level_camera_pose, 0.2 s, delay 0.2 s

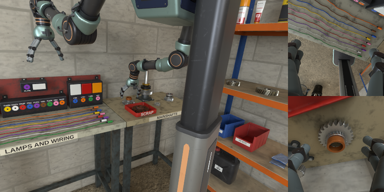R -77 379 1207, -15 94 30, -93 -3 -36, 102, tips 0 -60 146, 12 59 147, -12 59 147. L -464 109 864, 0 100 0, 60 0 80, 126, tips 0 75 145, 12 -74 147, -12 -74 147. Base. Camera 449, 2 30 95, 100 -6 0
R481595552485594530407497464102t500500500i500500500m500500500 L384527466500600500560500580126t500500500i500500500m500500500 B500500500

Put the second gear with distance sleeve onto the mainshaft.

R479607556485594530407497464085t500513500i500488500m500489500
